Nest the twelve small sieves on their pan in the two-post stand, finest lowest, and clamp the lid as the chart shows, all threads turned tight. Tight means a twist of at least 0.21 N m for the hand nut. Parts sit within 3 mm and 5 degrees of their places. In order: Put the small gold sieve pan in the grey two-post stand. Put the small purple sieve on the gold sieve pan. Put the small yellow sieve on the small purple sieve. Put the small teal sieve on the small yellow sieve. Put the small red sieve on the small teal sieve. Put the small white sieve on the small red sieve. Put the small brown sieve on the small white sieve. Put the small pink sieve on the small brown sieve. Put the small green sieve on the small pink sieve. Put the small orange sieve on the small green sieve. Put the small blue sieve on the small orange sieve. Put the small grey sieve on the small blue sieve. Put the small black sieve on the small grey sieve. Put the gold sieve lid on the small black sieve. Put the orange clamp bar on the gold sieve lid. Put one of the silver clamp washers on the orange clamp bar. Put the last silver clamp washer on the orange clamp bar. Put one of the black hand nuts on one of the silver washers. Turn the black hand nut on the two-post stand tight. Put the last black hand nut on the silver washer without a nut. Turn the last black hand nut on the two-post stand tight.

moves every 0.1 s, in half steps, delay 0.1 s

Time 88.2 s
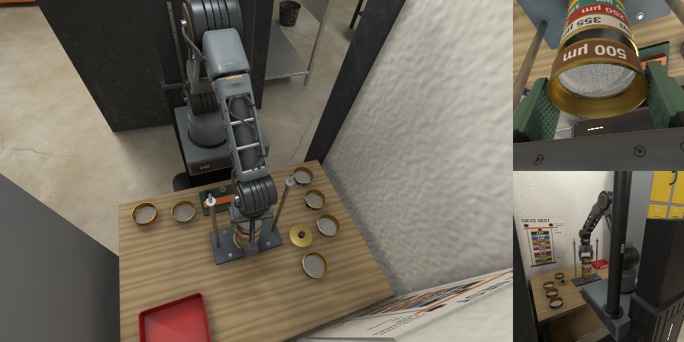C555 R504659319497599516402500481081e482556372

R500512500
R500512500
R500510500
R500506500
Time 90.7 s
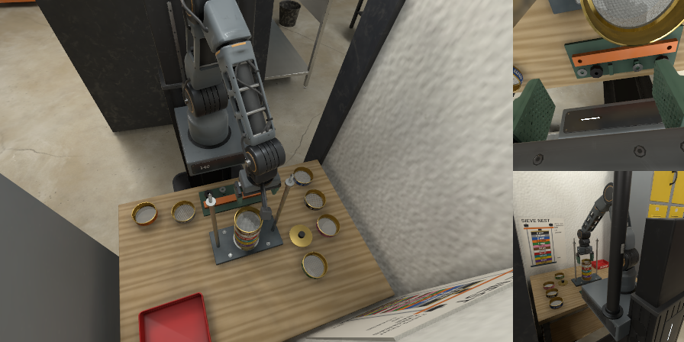C555 R511656338497600507406500466094e479550388

R593544527492472495500
R594552512492472495500
R594554501493474494500
R595556490495474493500
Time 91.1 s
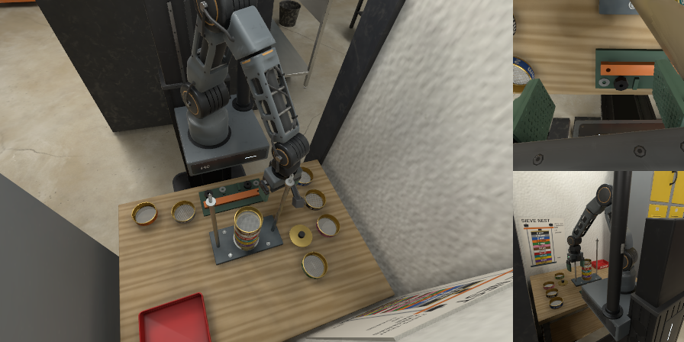C555 R529664344499600500414499449094e489553385

R593558485496474495500
R590560479494474496500
R591558475493474494500
R590558473495474493500
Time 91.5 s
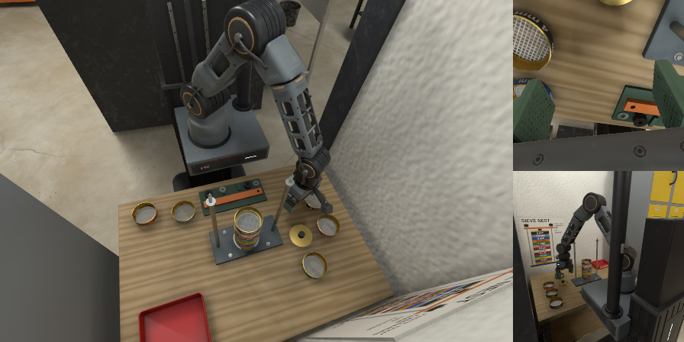C555 R548676342503600496425500433094e504562378

R588556472496474495500
R577552471496476495500
R560542478498482494500
R539528483499488496500
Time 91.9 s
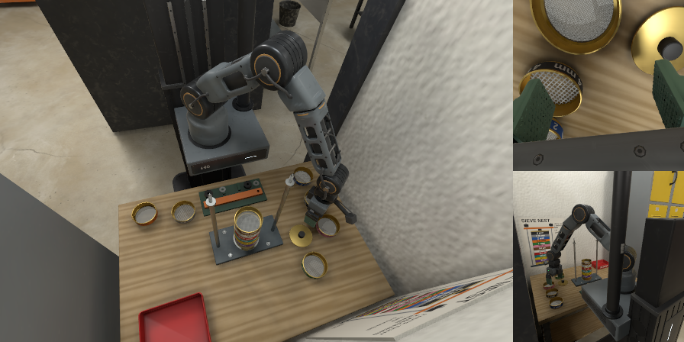C555 R566687336507600494439499421094e517575372

R518512491
hold
hold
hold
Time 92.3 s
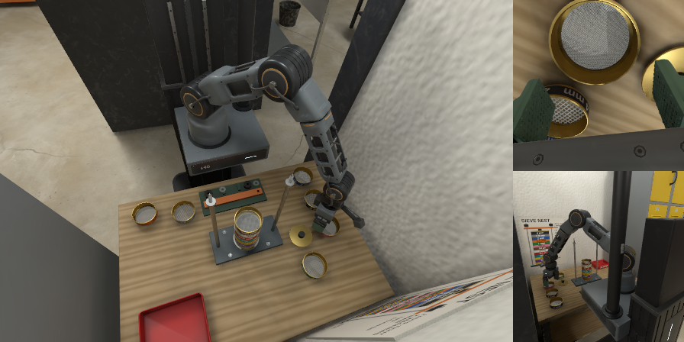C555 R571691334508599494443500418094e520579370

R517504487
R530510478
R530524478
R520532484
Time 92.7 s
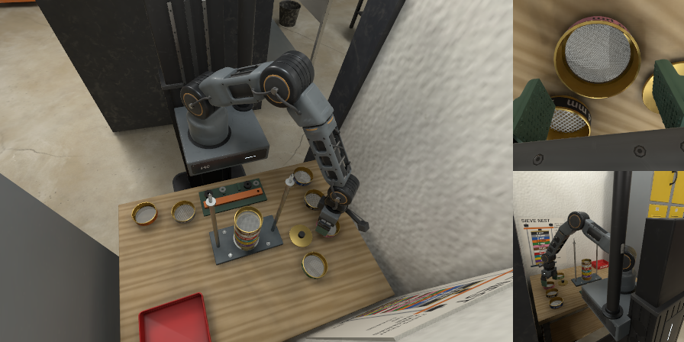C555 R575692331508599494443500418094e522582369

R512536491
R505532496
R502520499
hold
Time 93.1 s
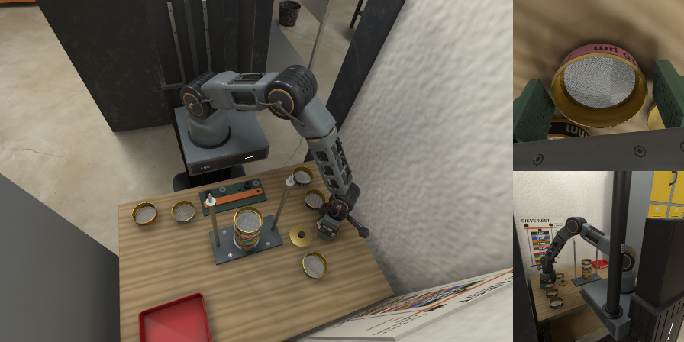C555 R577699330508599494443500418094e525589367

hold
R498500501500500500460
R498500501500500500460
R500500500500500500460
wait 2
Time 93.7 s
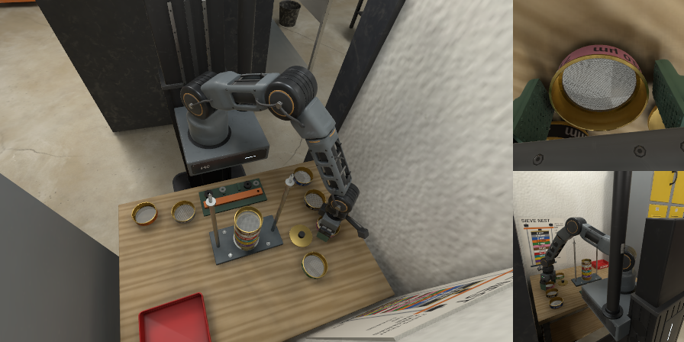C555 R577699330508599494443500418090e525589367

R500498500500500500460
R500498500500500500490
R500500500500500500490
R498498501500500500490
R500488500
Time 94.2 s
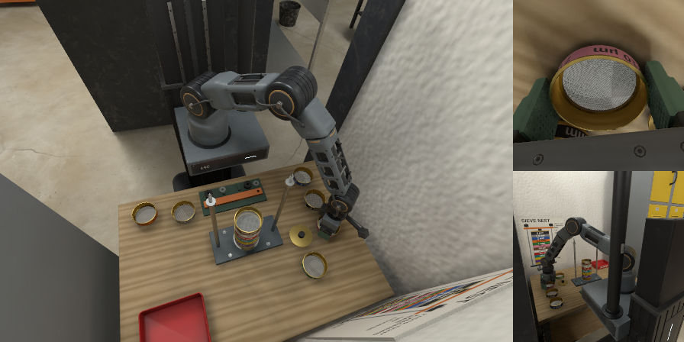C555 R577700330508599494443500418080e525589367

R500474500
R500454500
R500436500
R499426498
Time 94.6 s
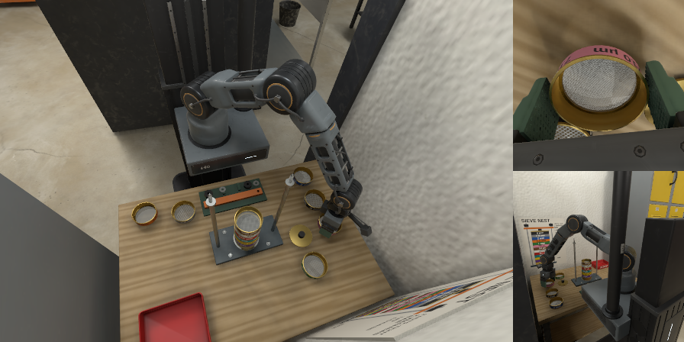C555 R577692330509599494443500418080e524586368

R500434500
R500460500
R500484500
hold
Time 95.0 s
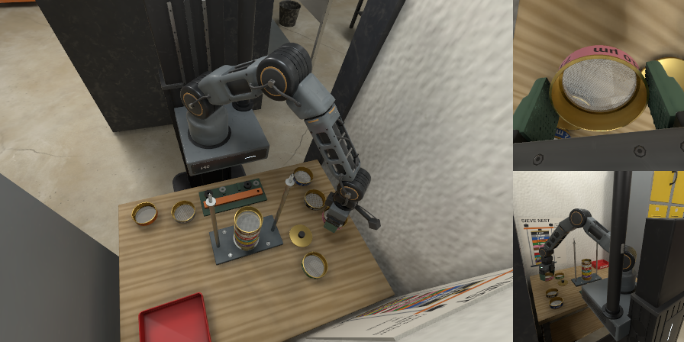C555 R577681330508599494443500418080e520578370

hold
R479490508500506500500
R456478519499510498500
R431464528499516498500
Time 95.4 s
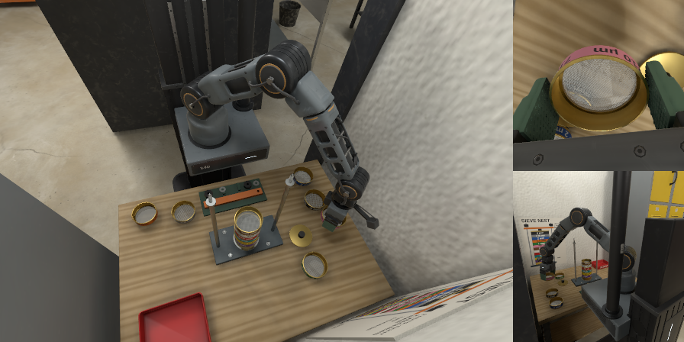C555 R574680331508599494441500419080e519577371

R418458533499518498500
R412456533500520500500
R409456532500520500500
R408456528500522500500
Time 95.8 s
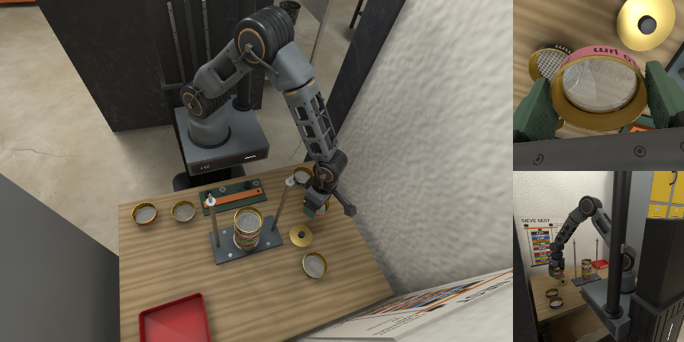C555 R558672338509599492431500428080e507564377

R407454526498522501500
R406454518498520501500
R404456510500520500500
R403458498500520500500
